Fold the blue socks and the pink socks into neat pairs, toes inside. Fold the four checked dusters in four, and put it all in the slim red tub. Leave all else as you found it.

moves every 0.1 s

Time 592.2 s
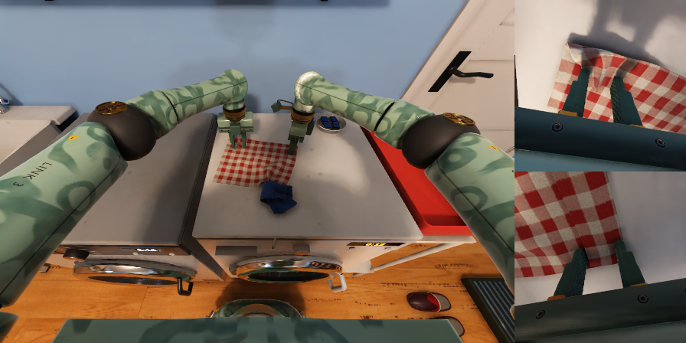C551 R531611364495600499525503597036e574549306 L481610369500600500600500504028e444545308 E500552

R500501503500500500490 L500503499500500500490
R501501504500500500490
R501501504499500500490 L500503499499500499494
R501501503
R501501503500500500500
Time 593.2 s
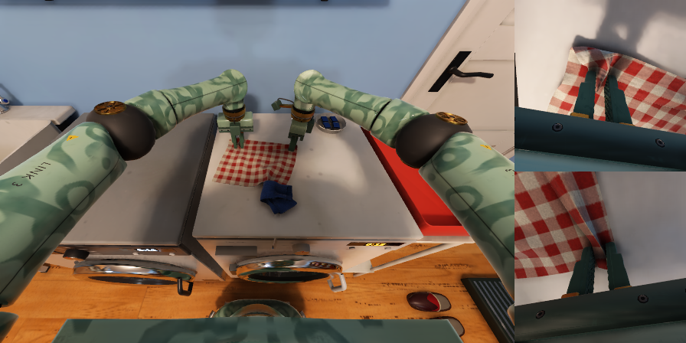C551 R531611366495600498525503597016e572549306 L481609369500600500600500503013e443545308 E500552

R500501501500500500495 L501503499500500500496
R501502502500500500492
R501502503 L500502500499500500497
R501502503500500500495
R501502504500500500495
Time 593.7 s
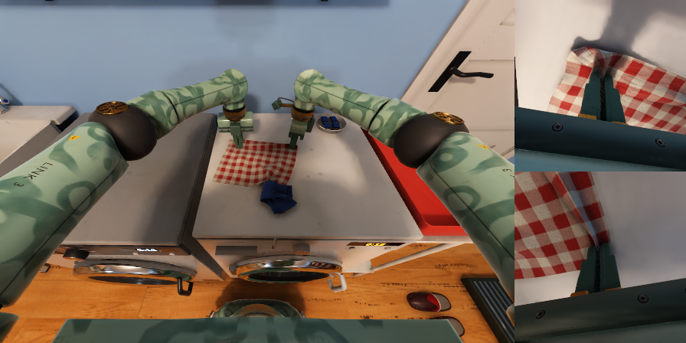C551 R531611367495600498525503597003e571549306 L481609369500600500600500504003e444545308 E500552

hold
R501502502
hold
hold
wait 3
R500498501 L500497500502501500500
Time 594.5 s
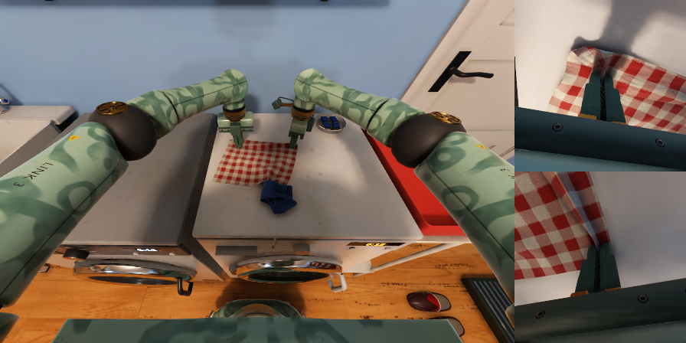C551 R532611368495600498525503597003e570549306 L481609369500600500600500504003e444545308 E500552

R500492502 L500492501503502500500
R500485503 L499485501505502500500
R500480502 L499479501506503500500
R500480500 L499478500506503500500
R499481499501499501500 L499478500504503500500
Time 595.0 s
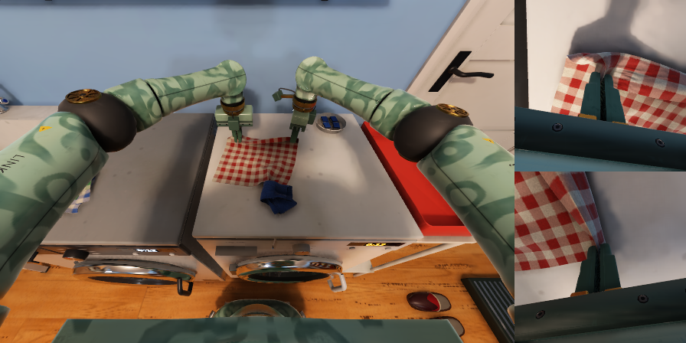C551 R532604369495600499525503597003e570545307 L481602369500600509600500499003e436540308 E500552

R499483497 L499478499503503500500e490484500
R499483496501499501500e509489499 L500478498502503500500
R498482495501498501500 L500478498502503500500
R499483495501498501500 L500478498502503500500
R499485495501499501500 L500481498501503500500
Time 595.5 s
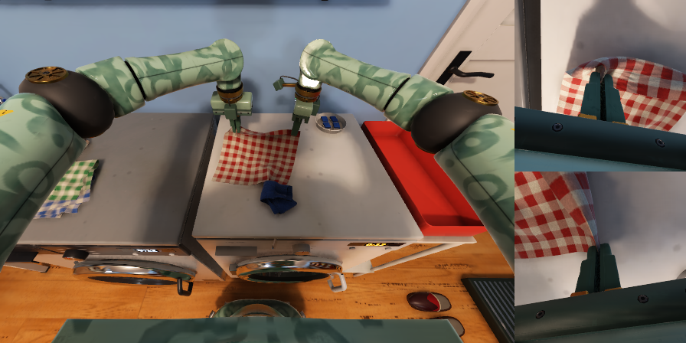C552 R531596368494600500523501597003e574540306 L480591369500599513600500494003e432532308 E500552

R499488496501499501500 L500484498501503500500
R499491497501499501500 L500488499
R499493498 L500491499501501501500
hold
L500499499
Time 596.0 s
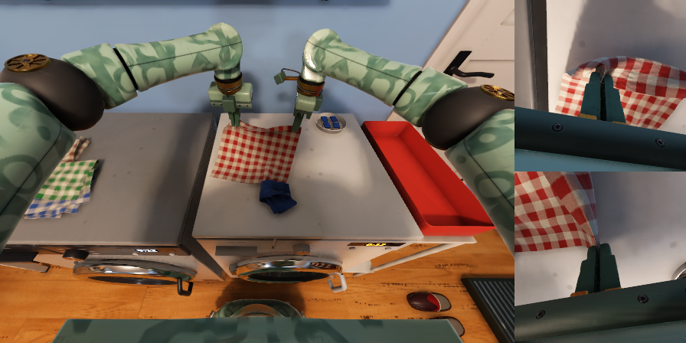C552 R530591366492600502522500598003e576538306 L480585368500599515600502491003e431529307 E500552

hold
hold
hold
R498498494 L499498497499500500500
R496497489 L498497493498501500500
R495496483 L497495490497501500500
